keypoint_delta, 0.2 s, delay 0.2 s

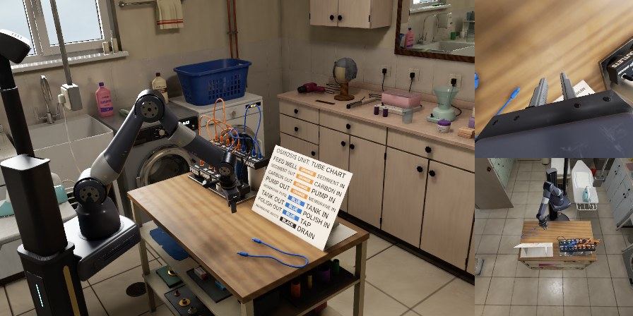R -73 824 1530, 3 95 31, -34 -28 90, 28. Base. Camera 935, -2 37 93, 100 6 0

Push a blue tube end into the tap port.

R551507420428499473463506481 B500500500
